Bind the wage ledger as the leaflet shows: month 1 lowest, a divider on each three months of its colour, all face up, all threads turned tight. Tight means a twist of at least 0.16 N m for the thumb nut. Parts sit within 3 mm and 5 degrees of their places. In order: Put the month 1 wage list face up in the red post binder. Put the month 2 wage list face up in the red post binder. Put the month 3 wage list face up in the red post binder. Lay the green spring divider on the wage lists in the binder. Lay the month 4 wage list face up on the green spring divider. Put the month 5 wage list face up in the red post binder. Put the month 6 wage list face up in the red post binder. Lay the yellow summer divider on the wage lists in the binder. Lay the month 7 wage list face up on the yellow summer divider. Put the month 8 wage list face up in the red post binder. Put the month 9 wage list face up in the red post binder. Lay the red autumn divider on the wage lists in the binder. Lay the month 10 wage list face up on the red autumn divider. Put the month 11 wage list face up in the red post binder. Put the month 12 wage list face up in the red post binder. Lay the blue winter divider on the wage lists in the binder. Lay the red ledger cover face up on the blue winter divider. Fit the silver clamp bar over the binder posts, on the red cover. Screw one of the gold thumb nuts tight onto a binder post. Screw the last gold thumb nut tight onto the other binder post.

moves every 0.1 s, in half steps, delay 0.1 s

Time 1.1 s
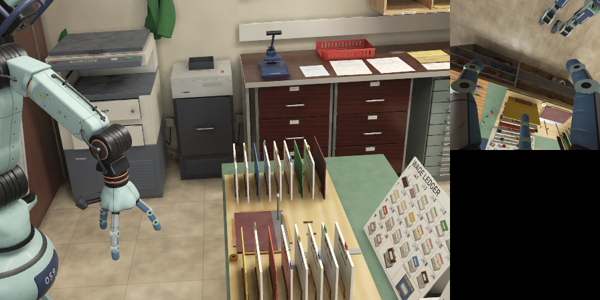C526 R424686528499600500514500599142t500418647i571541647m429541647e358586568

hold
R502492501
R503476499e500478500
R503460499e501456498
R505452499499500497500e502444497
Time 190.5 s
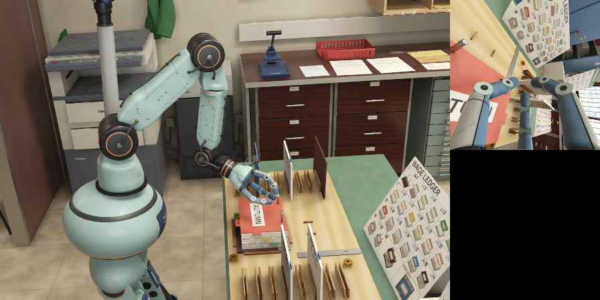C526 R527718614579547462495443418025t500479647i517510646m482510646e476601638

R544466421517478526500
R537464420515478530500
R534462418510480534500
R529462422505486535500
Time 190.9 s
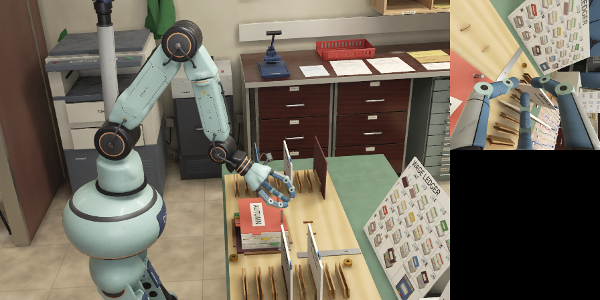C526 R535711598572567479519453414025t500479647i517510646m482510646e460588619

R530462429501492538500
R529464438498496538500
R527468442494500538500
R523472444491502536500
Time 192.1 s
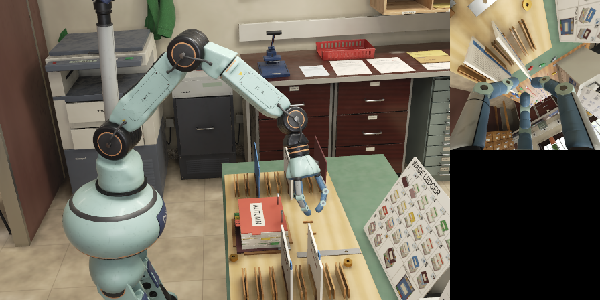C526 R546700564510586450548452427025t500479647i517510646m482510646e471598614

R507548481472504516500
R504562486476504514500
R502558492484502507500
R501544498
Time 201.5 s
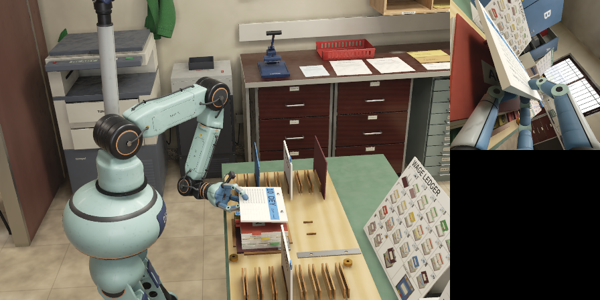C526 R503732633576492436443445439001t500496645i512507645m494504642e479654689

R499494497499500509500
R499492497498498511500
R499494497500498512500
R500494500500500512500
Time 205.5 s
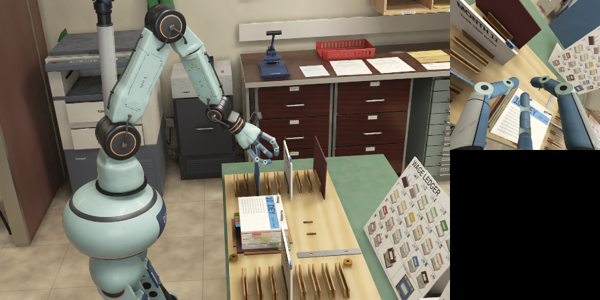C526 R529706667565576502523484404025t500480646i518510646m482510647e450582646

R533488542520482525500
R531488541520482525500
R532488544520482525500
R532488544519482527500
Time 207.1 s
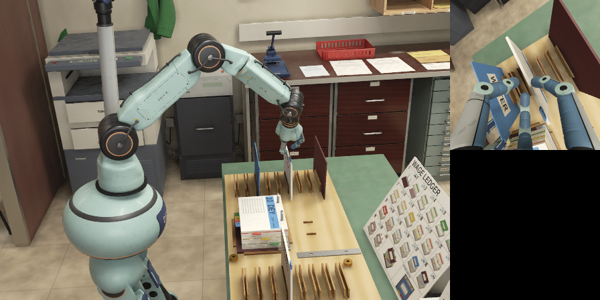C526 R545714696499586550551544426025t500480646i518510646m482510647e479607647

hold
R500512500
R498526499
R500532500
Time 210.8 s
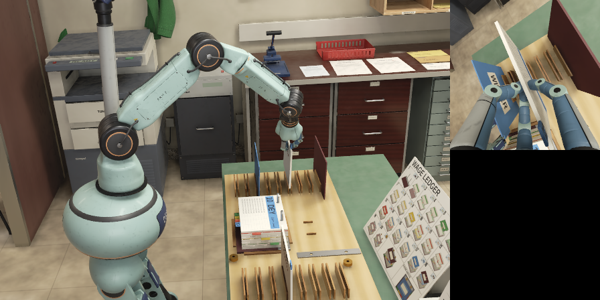C526 R545707693500587550551543425001t500493645i510507647m494502645e476603645

R500400456
R500402456
R500402456
R502406457497500498500
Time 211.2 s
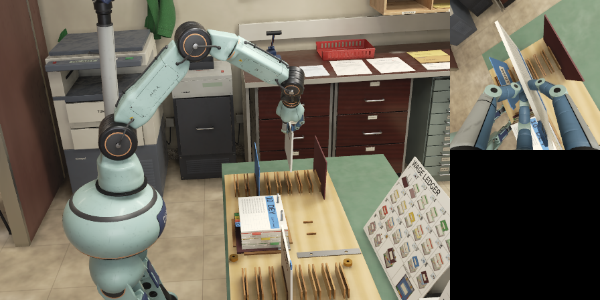C526 R545683682500587550551543425001t500493645i510507647m494502645e468594639

R505426464489502487500
R508450470484504477500
R508470479479506472500
R508484482478506471500
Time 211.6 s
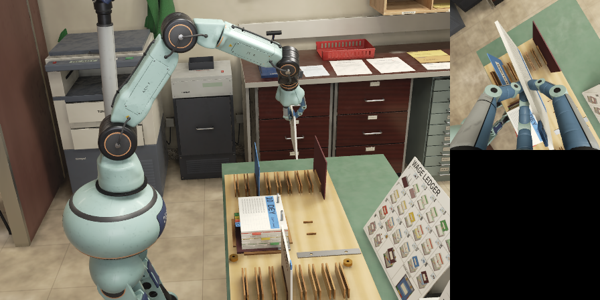C526 R547673676515590540554527420001t500493645i510507647m494502645e458586638

R506494482480506470500
R504498481481504468500
R502502480482504467500
R500508479483504465500
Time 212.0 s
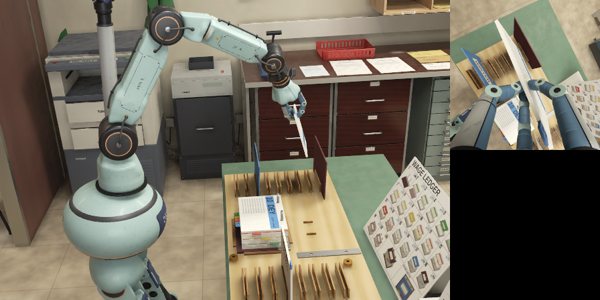C526 R549673672537589527554502416001t500493645i510507647m494502645e449581638

R500512477486504464500
R500516472488502465500
R497522470491502464500
R493530468492500463500
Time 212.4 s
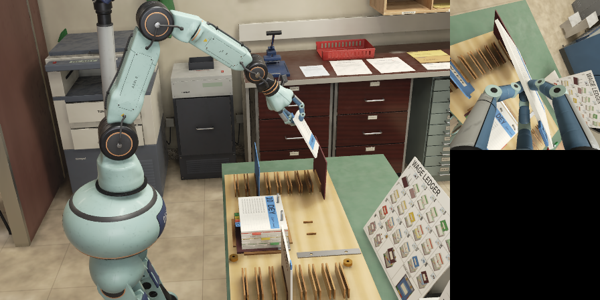C526 R550677666560578519551481416001t500493645i510507647m494501645e443578637

R490534466492500463500
R487538462493498464500
R484540456493494464500
R478540450494492462500
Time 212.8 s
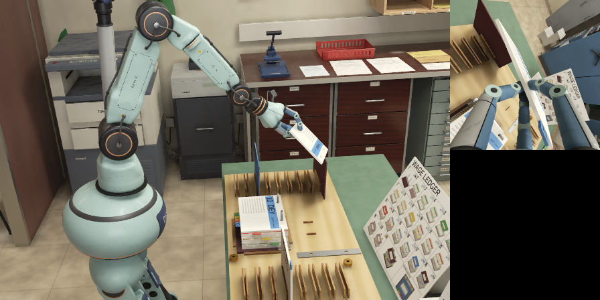C526 R548684658578560517545464418001t500493645i510507646m494501645e445579636

R471542446498488464500
R464542442499484467500
R457542438500482468500
R452544435501480466500i473482478
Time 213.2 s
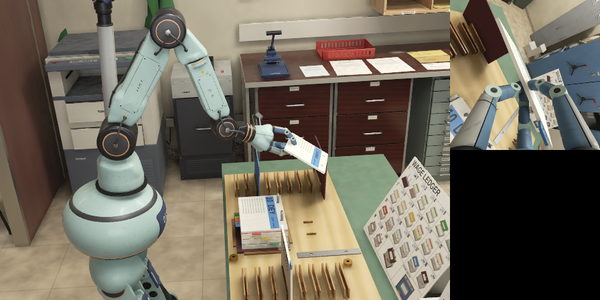C526 R540693646588539526544452424001t500493645i510507646m494501645e458585630

R448546435503478467500
R442548434504478470500
R434550434505480468500
R428554437506482469500
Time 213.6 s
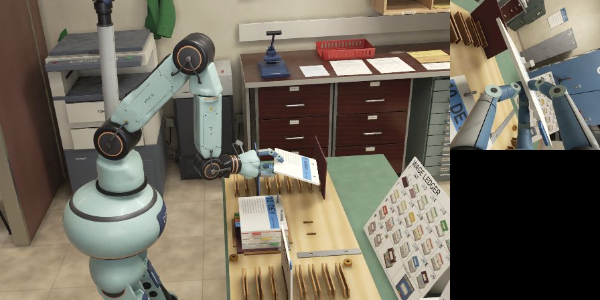C526 R527702633589518541544444429001t500493645i509507646m494501645e476604608

R423556446505484471500
R420558454504486472500
R425558466505490480500
R432556477503492488500
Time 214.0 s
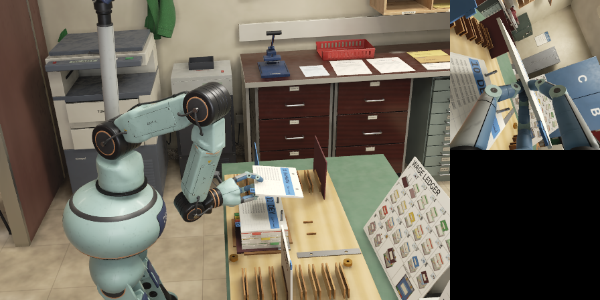C526 R510713623587500550540440430001t500493645i509507646m494501645e479631580

R450546490500496493500
R469534498
R486520501
hold
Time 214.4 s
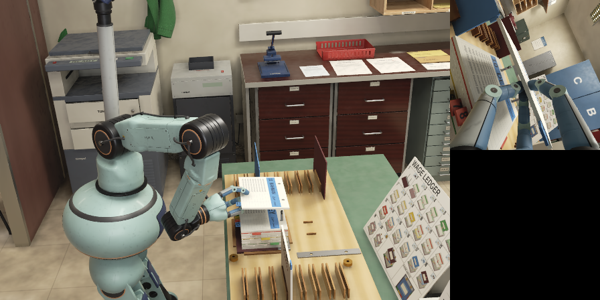C526 R502720622586497551539439431001t500493645i509507646m494501645e476642571

R500502500
hold
R500502500
R499514502502500504500
R498524503504500505500
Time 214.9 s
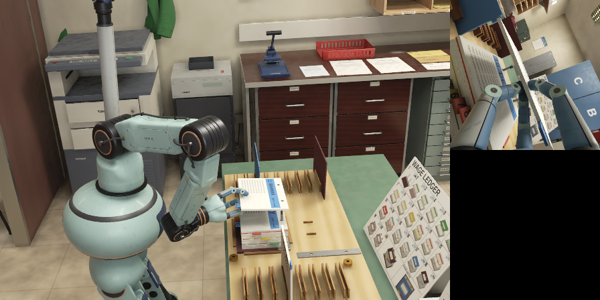C526 R502722622586498551540440431001t500493645i509507646m494501645e477644570

R498526503504500505500
R498526503
R499520502
R500516500
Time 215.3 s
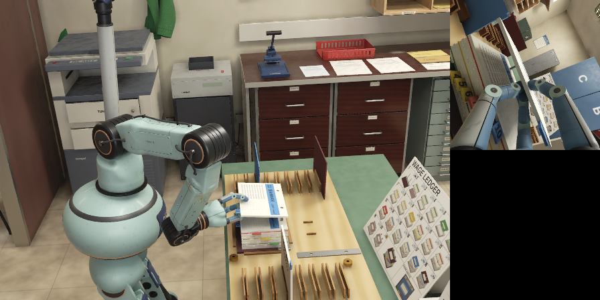C526 R502728623586499551541442430001t500493645i509507646m494501645e478649570

R500516500
R500514500
R500508500
hold
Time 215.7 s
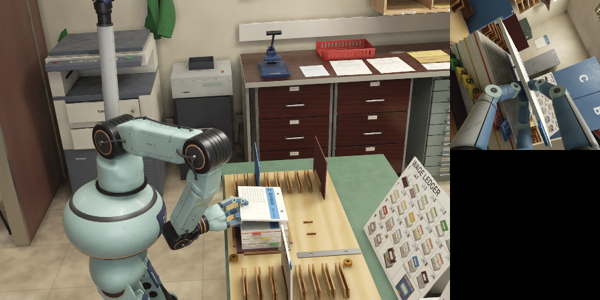C526 R502730623586499551541442430001t500493645i509507646m494501645e478652570

hold
hold
R500498500501502503500
R500496500500502507500
R500496500501500510500
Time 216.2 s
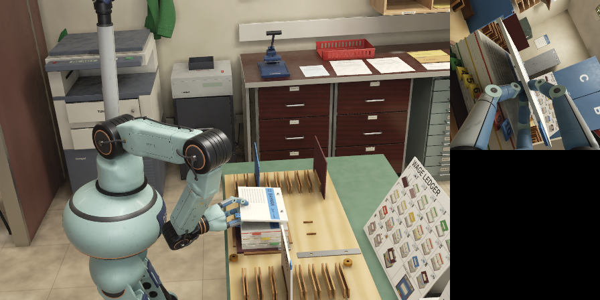C526 R502730623586501551542443429001t500493645i509507646m494501645e478651570

R501496498501500510500
R501496498499500509500
R500498500500500507500t500515491i479486485m521490485
Rt500505498i492495496m508497496
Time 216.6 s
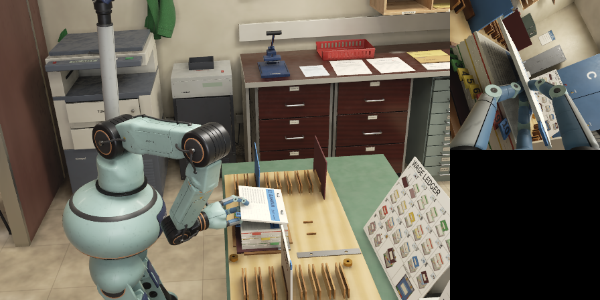C526 R502730622586507551546447429001t500493645i509507646m494501645e477646571

Rt500499500i501500500m499500500
R500498500500500500500t500497500i503501500m497501500
Rt500496499i504502499m496502499
hold
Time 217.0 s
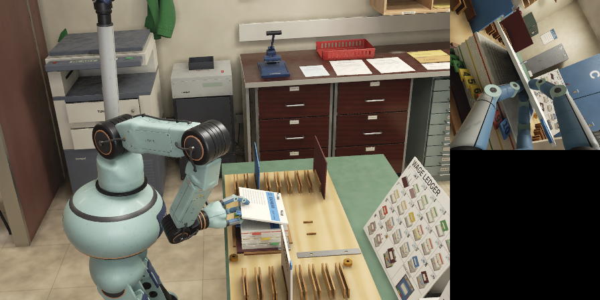C526 R502730623586508551546447429006t500490646i512509647m491502646e477646571

Ri501501500
Rt500499500m499502500
hold
hold
R487500499t500496501i502500500m495506501
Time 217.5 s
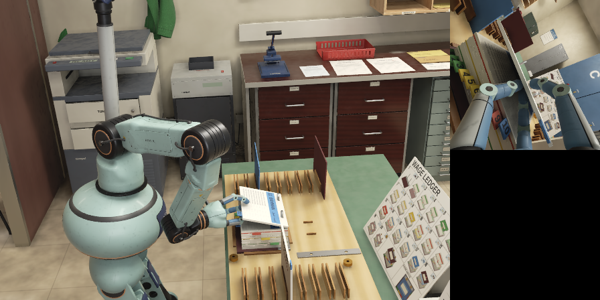C526 R502730623586508551546447429011t500488645i514510647m488503645e477646571

R475500499t500493502i504501500m492509502
R468502500m492510502
R466506499500498500500t500495501m494508501
R461502500500496500500
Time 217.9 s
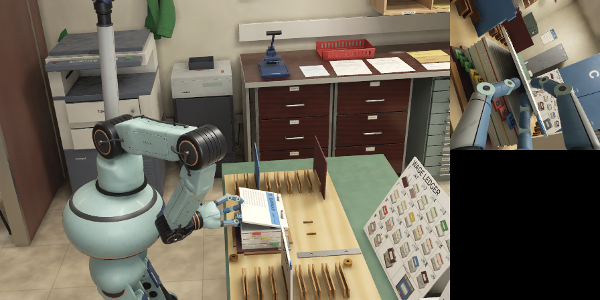C526 R496730622586508551547447429026t500481647i517511647m479512647e473649565

R459492499500494500500i501500500
R475462492499496502500m501501500
R497438482497498505500m503499500
R524442459491500511500m503496500
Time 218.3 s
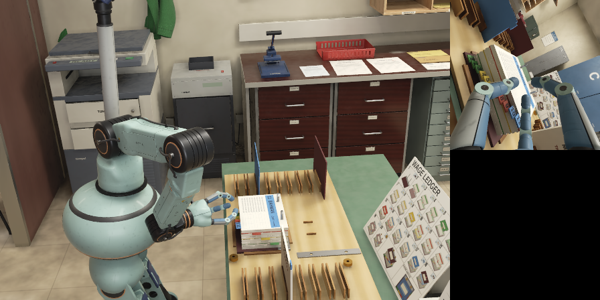C526 R490723621584510553549447431028t500480647i518511647m479514647e465639560

R545460434486504520500
R550472430483508525500m502497500
R547476435481512528500
R539480444481516528500
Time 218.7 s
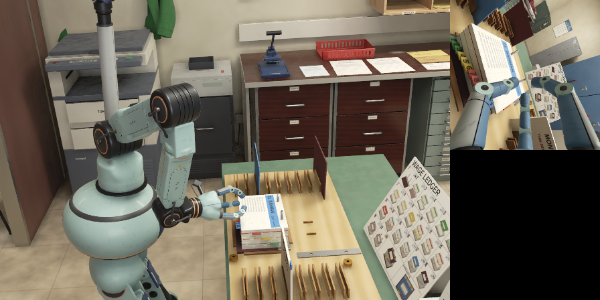C526 R500717606583530546555448434025t500480647i518511647m482511647e459612572

R537482448480516526500
R534482450480516526500
R533482452479518527500
R530482457479518527500
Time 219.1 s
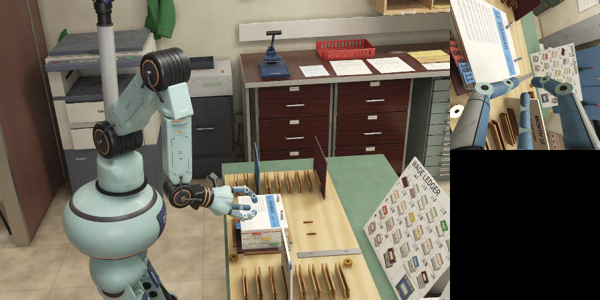C526 R508713593579555528557450435025t500480647i518511647m482510647e453595587

R530482460480518526500
R529482459480518526500
R528482461480520526500
R526480464480520526500
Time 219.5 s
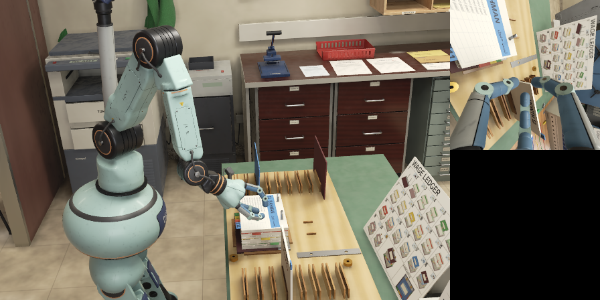C526 R513710585571570511558451435025t500480647i518511647m482510647e448585600

R525480466480520526500
R525482466480520526500
R525484466480520526500
R522484466479520525500
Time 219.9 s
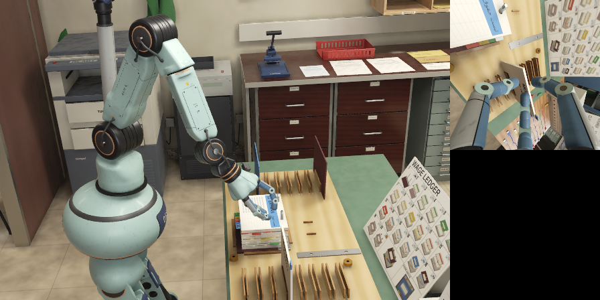C526 R519706576554583488557452433025t500480647i518511647m482510647e446581609

R520482470477520524500
R519484472478520522500
R521486473480520523500
R520488474478520522500
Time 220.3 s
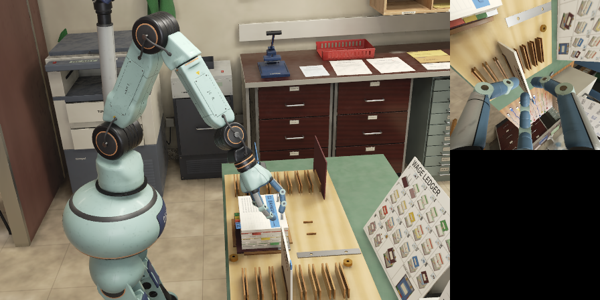C526 R522704570539587470555451432025t500480647i518511647m482510647e449582613

R517490475478520522500
R516492477476522521500
R515498479476522521500
R517506480476520521500
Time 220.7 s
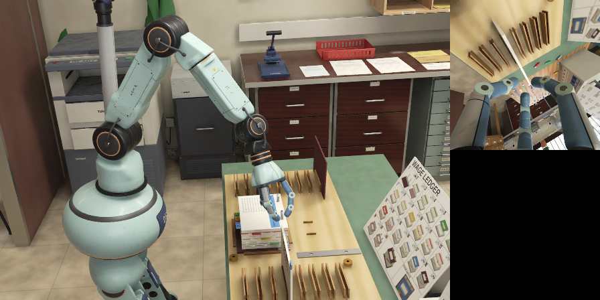C526 R525702564519585450553449432025t500480647i518511647m482510647e456586615

R514516480477520519500
R512536484479518516500
R509552489483514513500
R503552495
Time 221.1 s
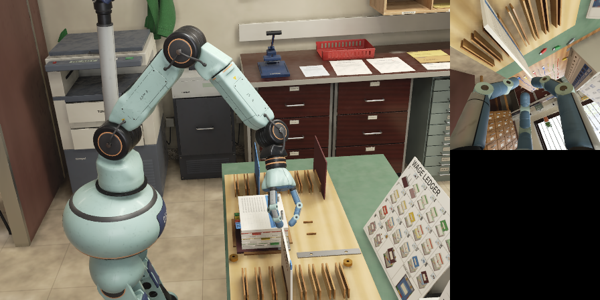C526 R527710560500577436551445434025t500480647i518511647m482510647e470596615

R501540498
R498522499
R499508502
hold
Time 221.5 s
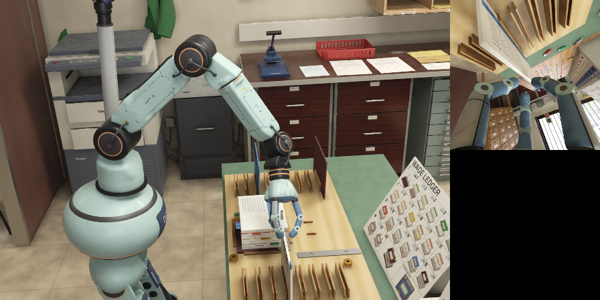C526 R527714560500577436551445434025t500480647i518511647m482510647e473599615

R500500500
hold
hold
R500512500
R500526500
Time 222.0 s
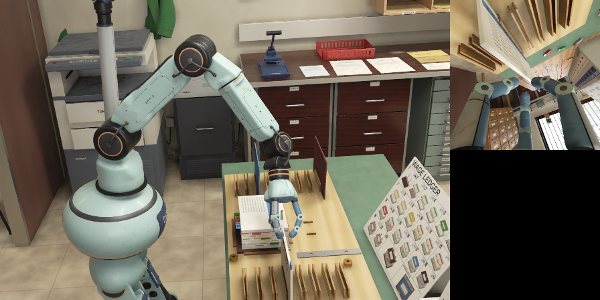C526 R527715560501577436551445434025t500480647i518511647m482510647e473600614

R501532498
R501528498t500501500i499499499m502499499
R500526500t500504498i494496497m506496497
R499524502t500501500i499499500m501499500
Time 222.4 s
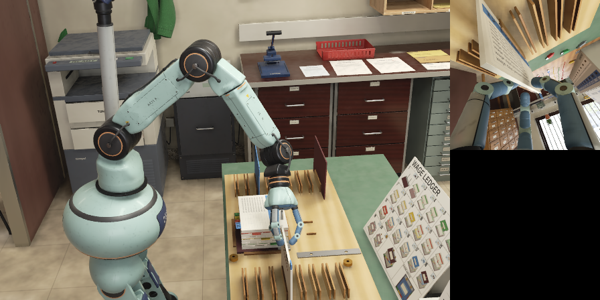C526 R527722560501577436551445434022t500481646i517510646m484509646e477603614

R499524502t500504499i495497498m506497498
R500520500t500507498i491495496m509495496
R500512500t500500501i501501501m499501501
R500504500t500497501
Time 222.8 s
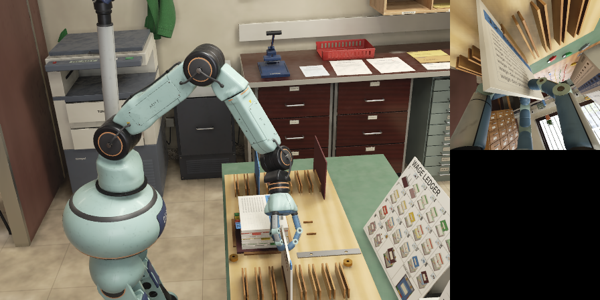C526 R527726560501577436551445434012t500485645i512508645m488506645e479606613

Rt500495502i506503503m493504503
Rt500504500i498499501m502499501
Rt500505500
Rt500505500i495497500
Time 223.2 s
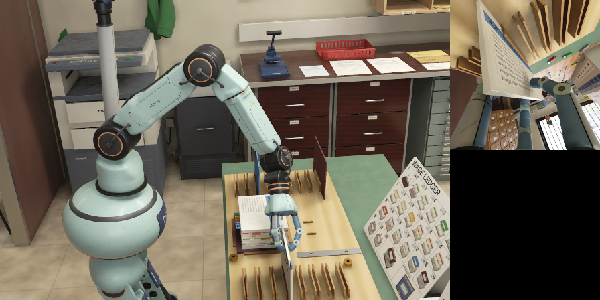C526 R527726560501577436551445434014t500486646i514508647m487508647e479606613

Rt500505501i495497500m505497500
Rt500505500i495497500m505497500
Rt500505500i499499500m505497500
Rt500507499m501500499
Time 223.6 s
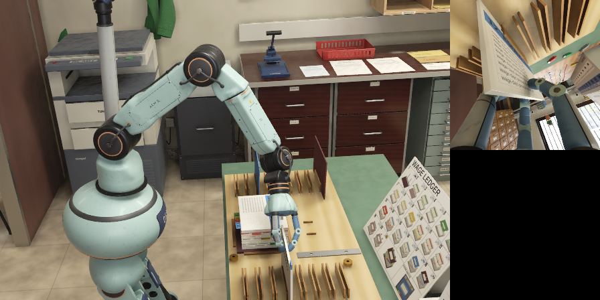C526 R527726560501577436551445434007t500489648i512507648m491505648e479606613

Rt500505497i492495496m506497496
Rt500513492i481488488m517491489
Rt500520487i471483479m525486481
Rt500522485i469482475m527485478
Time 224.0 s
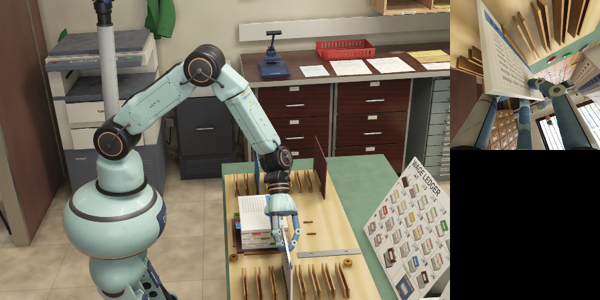C526 R527726560501577436551445434001t500493646i510506647m495502645e479606613

hold
Rm525487479
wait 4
R500498500
hold
hold
R499498502
hold
R500496500
R500480500
R499458502
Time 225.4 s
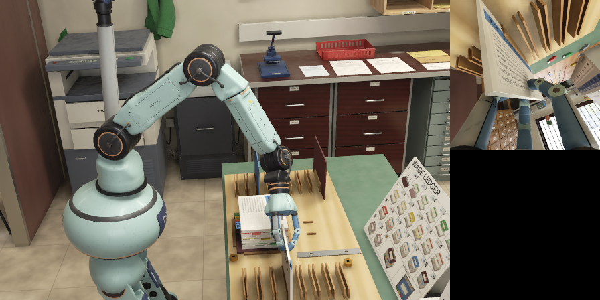C526 R527724560501577436551445434001t500493646i510506647m495502645e478605613

R499434506
R500416512
R500404523
R499402537i470482476
